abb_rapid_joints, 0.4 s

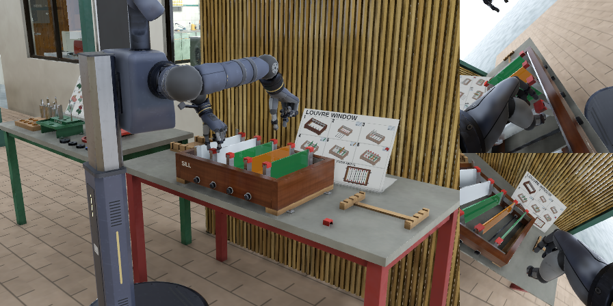R joints 75 118 -67 131 103 -55 -3, 341 -420 330, 0 0 -100, 96 30 0, 20, tips 15 22 124, 15 71 125, 7 44 74, -10 41 65, -21 39 59. L joints 73 28 -97 131 51 -56 34, 309 -47 169, -3 0 -100, -25 97 0, 20, tips 15 -22 124, 15 -72 125, 7 -43 69, -10 -41 62, -22 -40 55. Torso joints 723. Base. Camera -621 -1609 683, 52 81 -28, 84 -54 -1
T_ROB_R: MoveAbsJ [74.5,117.5,-67.3,130.8,102.8,-54.9,-2.8], vmax, fine, tool0;
T_ROB_R: g_MoveTo 20.5;
T_ROB_R: Set_thumb [15.1,21.8,124.4];
T_ROB_R: Set_index [15.3,70.9,125.4];
T_ROB_R: Set_middle [6.5,43.6,73.8];
T_ROB_R: Set_ring [-10.2,40.6,65.5];
T_ROB_R: Set_little [-21.5,38.8,59.5];
T_ROB_L: MoveAbsJ [73.3,28.4,-96.9,130.7,50.7,-55.9,34.4], vmax, fine, tool0;
T_ROB_L: g_MoveTo 20.2;
T_ROB_L: Set_thumb [14.7,-21.9,124.2];
T_ROB_L: Set_index [15.1,-71.6,125.4];
T_ROB_L: Set_middle [6.7,-42.7,69.3];
T_ROB_L: Set_ring [-9.6,-40.7,61.6];
T_ROB_L: Set_little [-21.8,-39.9,55.2];
Set_torso [722.7];
Set_base [0.0,0.0,0.0];

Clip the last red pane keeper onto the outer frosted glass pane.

T_ROB_R: MoveAbsJ [72.8,115.9,-72.7,127.8,100.0,-49.8,-5.3], vmax, fine, tool0;
T_ROB_R: g_MoveTo 22.3;
T_ROB_R: Set_thumb [15.0,20.8,124.4];
T_ROB_R: Set_index [15.3,72.9,125.4];
T_ROB_R: Set_middle [6.5,42.8,73.3];
T_ROB_R: Set_ring [-10.2,40.6,65.6];
T_ROB_R: Set_little [-21.5,39.5,59.5];
T_ROB_L: MoveAbsJ [79.9,29.9,-92.7,134.1,59.0,-58.5,35.9], vmax, fine, tool0;
T_ROB_L: g_MoveTo 19.9;
T_ROB_L: Set_thumb [14.8,-22.2,124.2];
T_ROB_L: Set_index [15.2,-71.2,125.7];
T_ROB_L: Set_middle [6.0,-43.1,73.9];
T_ROB_L: Set_ring [-9.6,-41.0,64.4];
T_ROB_L: Set_little [-20.9,-39.5,58.0];
Set_torso [723.5];
